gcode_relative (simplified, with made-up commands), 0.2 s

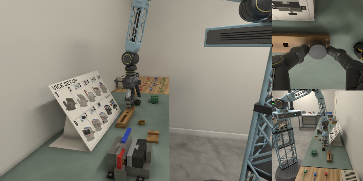R 553 359 62, 1 0 -100, 63 -77 0, 38, tips 0 -31 176, 30 123 159, 0 30 178, -30 125 157. Base. Camera -218 911 401, 76 -59 -26, -61 -79 0

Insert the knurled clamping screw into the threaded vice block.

G91 G1 X0.0 Y0.0 Z0.0 A0.0 B0.0 C0.0 S22.1
M100 (thumb) 0.0 1.6 -0.9
M100 (index) 0.0 -1.1 0.9
M100 (middle) 0.0 -5.2 -1.7
M100 (ring) 0.0 -2.7 2.2
